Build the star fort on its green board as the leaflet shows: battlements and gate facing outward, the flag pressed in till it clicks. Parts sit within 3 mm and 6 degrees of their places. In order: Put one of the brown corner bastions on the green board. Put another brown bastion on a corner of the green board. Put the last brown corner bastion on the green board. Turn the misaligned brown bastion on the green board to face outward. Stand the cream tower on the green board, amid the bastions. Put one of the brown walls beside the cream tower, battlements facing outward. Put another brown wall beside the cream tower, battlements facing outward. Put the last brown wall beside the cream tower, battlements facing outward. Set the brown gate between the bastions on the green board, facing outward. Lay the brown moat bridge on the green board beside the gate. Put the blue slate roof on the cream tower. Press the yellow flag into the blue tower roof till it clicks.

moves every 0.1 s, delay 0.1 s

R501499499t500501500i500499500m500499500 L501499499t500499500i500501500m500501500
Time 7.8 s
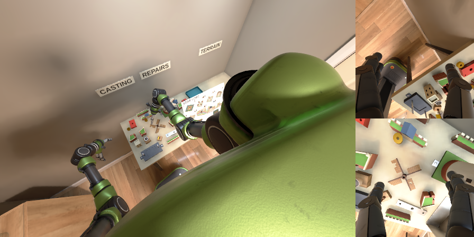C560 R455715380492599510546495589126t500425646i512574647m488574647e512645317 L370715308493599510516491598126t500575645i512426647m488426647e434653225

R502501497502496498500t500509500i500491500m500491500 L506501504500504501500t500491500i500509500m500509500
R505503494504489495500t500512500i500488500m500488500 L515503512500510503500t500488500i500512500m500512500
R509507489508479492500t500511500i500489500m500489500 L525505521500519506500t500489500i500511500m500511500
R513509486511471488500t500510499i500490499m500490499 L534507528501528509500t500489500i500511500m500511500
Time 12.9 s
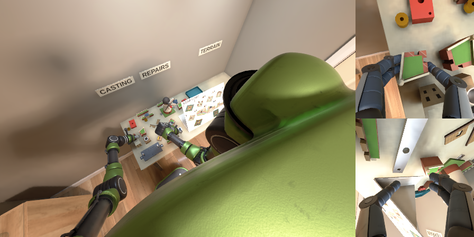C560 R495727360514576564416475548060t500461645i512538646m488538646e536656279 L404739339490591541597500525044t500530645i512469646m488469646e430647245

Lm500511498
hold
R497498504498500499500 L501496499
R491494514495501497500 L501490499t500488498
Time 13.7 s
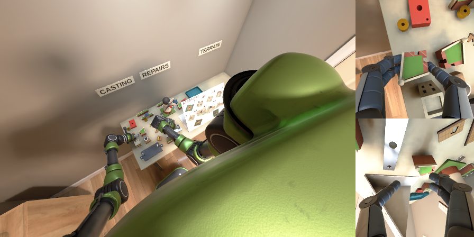C560 R490726369520582554415487551060t500461645i512538646m488538646e526655288 L404732339490591541597500525044t500531645i512469647m488469647e431648243

R489498528487500494500 L500473499
R495503515 L501483499
R499506506
R500506501499500500500
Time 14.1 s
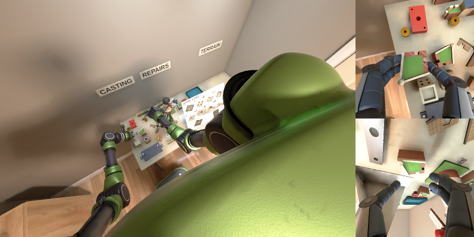C561 R487726378526587542415500552060t500461645i512538646m488538646e513650303 L405724339490591541597500525045t500531645i512469647m488469647e434650238

hold
L500499499
hold
hold
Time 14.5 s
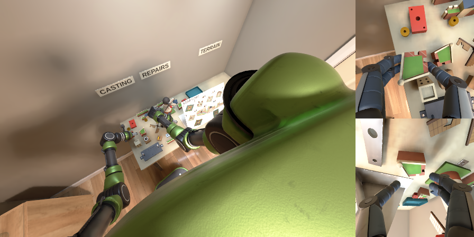C560 R487727378526587541415500552060t500461645i512538646m488538646e512650304 L405724339490591541597500525045t500531645i512469647m488469647e434650238

hold
hold
R501505499
R501511499
R500516500
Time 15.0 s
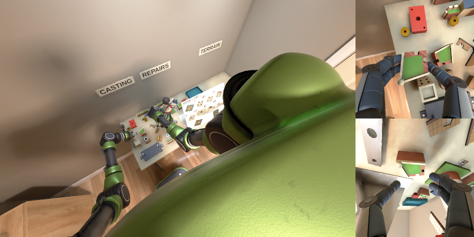C560 R487728378526587542415500552060t500461645i512538646m488538646e512649304 L404724339490591541597500525045t500531645i512469647m488469647e433650238

R500519499
R500520499500500501500
R500519498
R500515499
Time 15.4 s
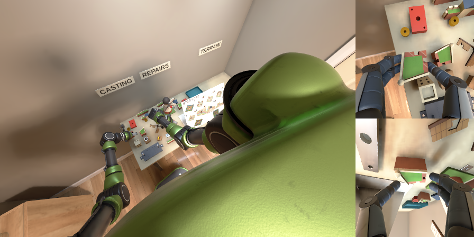C561 R487735378525587542415500552060t500461645i512538646m488538646e510648307 L405724339490591541597500525045t500531645i512469647m488469647e434650238

R501510499t500504500i500496500m500496500
R501505499t500510500i500495500m500495500
Rt500505500
Rt500505500i500495500m500495500
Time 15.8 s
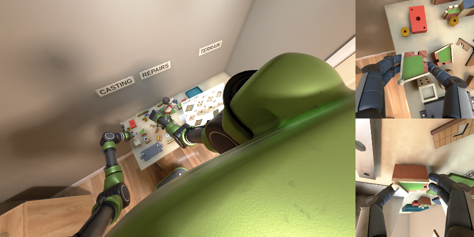C561 R487738378525587542415500552051t500466646i512535646m488535646e509647308 L405724339490591541597500525045t500531645i512469647m488469647e434650238

Rt500503500i500495500m500495500
Ri500495500m500495500
Rt500504499i500498500m500498500
Rt500510498i500494499m500494499
Rt500515496i500490498m500490498
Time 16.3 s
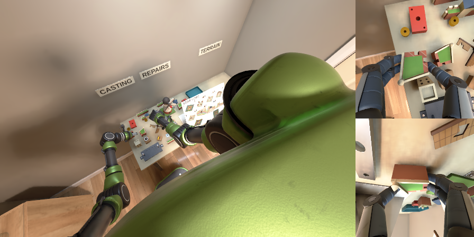C560 R487738378525587542415500552045t500468646i512531647m488531647e509647308 L405724339490591541597500525045t500531645i512469647m488469647e434650238

hold
Rt500514496i500488497m500488497
Rt500513497
Rt500512497i500489497m500489497
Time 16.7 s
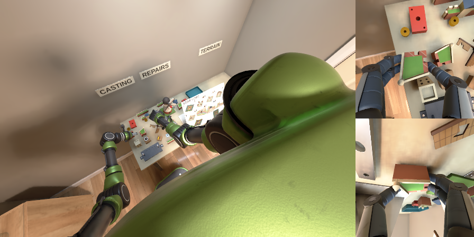C561 R487739378525587542415500552043t500471645i512531647m488531647e509647308 L405724339490591541597500525045t500531645i512469647m488469647e434650238

Ri500489498m500490498
Rt500511497i500490498
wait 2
R499491498500499500500 L502490494
R498482497500497500500 L505480487
R494472494500491500500 L508464478t500488498i500511498m500511498
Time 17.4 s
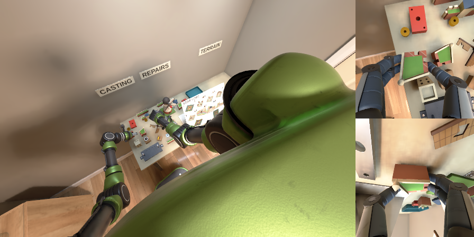C561 R487737378525588541414500552043t500471645i512531647m488530646e510648307 L405722338490591541597500525045t500531645i512469647m488469647e435651236

R491465490500484500500 L510452470
R487459487500477500500 L512443463
R484455485501472500500 L514439458
R483452484501466500500 L516438455
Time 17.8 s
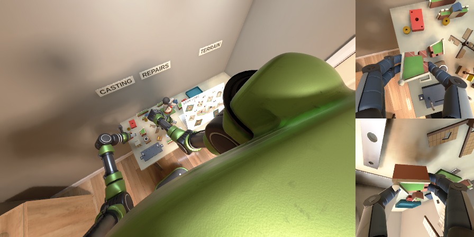C560 R483726375516588545406500535043t500471645i512531647m488530646e517652296 L408707329490591541597500525044t500531645i512469647m488469647e441654224

R482451484500462500500 L517439452t500489498i500509498m500510498
R482451484500459500500 L517440450
R482451485500458500500 L517443450
R483452485501457500500 L516449454t500490498m500509498
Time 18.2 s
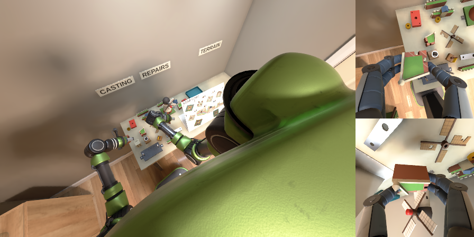C560 R476710371496588548400499492043t500471645i512531647m488530646e528655286 L413687313489590541597500525045t500531645i512469647m488469647e447656213

R483453485501456500500 L514459462
R483453486501456501500 L509474475
R482452486500456501500 L505487488
R481451486500457500500
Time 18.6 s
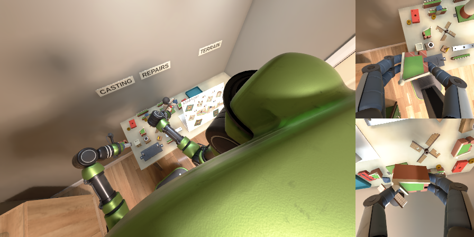C560 R469695366473588540416499445043t500471645i512531647m488530646e536656279 L417674302489590541597500525045t500531645i512469647m488469647e450656208

R480450486500457500500
R479447484500457500500 L500499500
R478444484500457501500
R480446484501463501500
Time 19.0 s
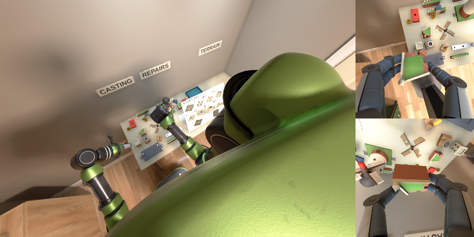C560 R463680361459588524447498415043t500471645i512531647m488530646e537656277 L417674302490591541597500525045t500531645i512469647m488469647e451656208

R483454486501471500500
R489470490501482500500
R494485495500491500500
hold
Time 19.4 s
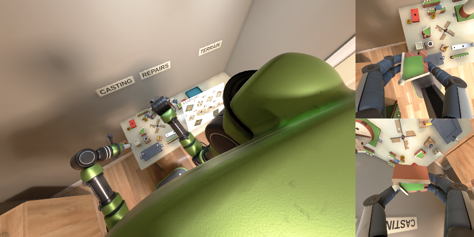C560 R456664356453588508482499402043t500471645i512531647m488530646e533656281 L417674302490591541597500525045t500531645i512469647m488469647e451656208

hold
R501499499
hold
B500499500
B500495498
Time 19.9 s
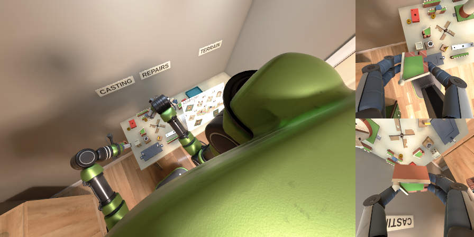C560 R456663356452588507483498401043t500471645i512531647m488530646e533656282 L417674302490591541597500525045t500531645i512469647m488469647e451656208

B500489496
L502499500 B501482493
B501476491
Ri500489498m500489498 B501471489
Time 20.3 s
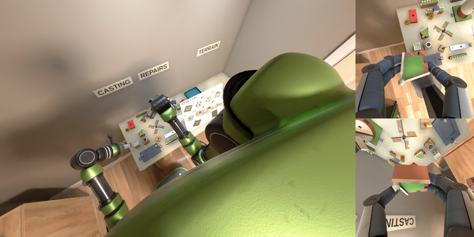C560 R456663357453588507483499401043t500471645i512531647m488530646e536656284 L418674302490591541597499525045t500531645i512469647m488469647e453656210

B500465487
B500460485
B501455483
B501451481
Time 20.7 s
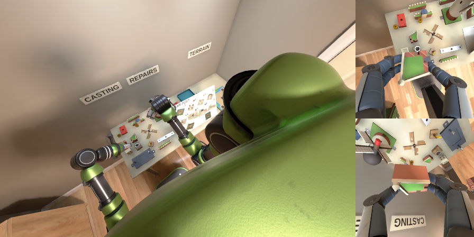C560 R456664356452588507483498401043t500471645i512530647m488530646e534656282 L418674302490591541597500525045t500531645i512469647m488469647e451656208

B501447480
B500443479
B501440477
B501437476
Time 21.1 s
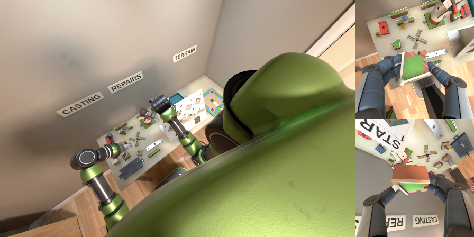C560 R456664356452588507483498401043t500471645i512530647m488530646e537656284 L418674302490591541597500525045t500531645i512469647m488469647e454656211

B501434475
B500432474
B500431474
B501430473
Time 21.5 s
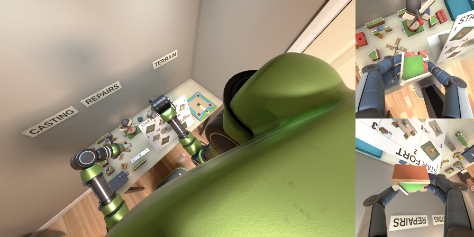C560 R456664356452588507483498401043t500471645i512530647m488530646e534656281 L417674302490591541597500525045t500531645i512469647m488469647e451656208

B501429473
B500429473
B500430474
B501431474
